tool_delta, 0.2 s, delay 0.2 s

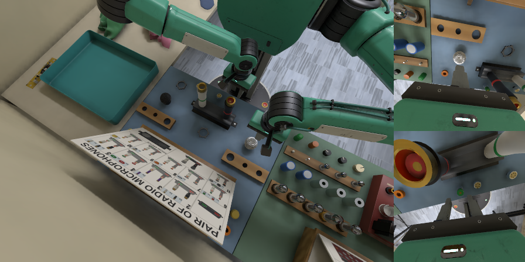R 131 643 396, -1 100 -1, -80 0 60, 40. L 195 598 186, 0 100 0, -85 0 53, 0. Base. Camera 745, -4 94 33, 100 4 0

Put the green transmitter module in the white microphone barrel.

R500499528500500493500 L500500500500500500501 B500500500
